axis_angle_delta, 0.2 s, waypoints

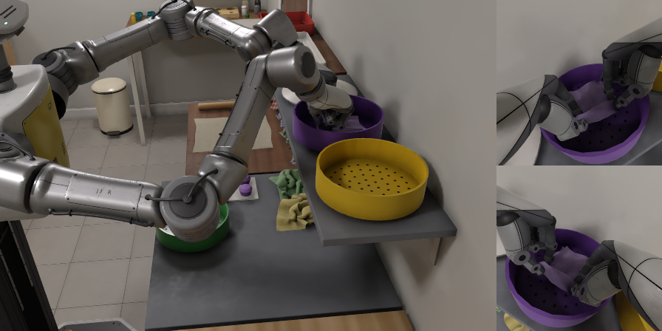R 782 -42 384, -3 31 -95, 99 11 1, 0, tips 17 43 133, 18 59 134, 7 49 68, -11 46 60. L 781 37 383, -3 -31 -95, -99 11 -1, 0, tips 17 -41 133, 18 -58 134, 7 -48 68, -11 -47 60. Base. Camera 524 -1027 919, 6 84 -54, 100 -9 -3

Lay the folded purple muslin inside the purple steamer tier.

right position: 1.0 -0.1 2.1; rotation: -0.03 0.97 -0.23 0.3; thumb: 0.0 0.9 -0.3; index: 0.1 -0.8 -0.3; middle: 0.0 0.0 0.0; ring: 0.0 -0.1 0.1
left position: 1.1 0.0 2.1; rotation: 0.05 1.00 0.07 0.3; thumb: 0.1 -1.2 -0.4; index: 0.1 0.9 -0.3; middle: 0.0 0.0 0.0; ring: 0.0 0.0 0.0
base: 0.1 0.0 0.0
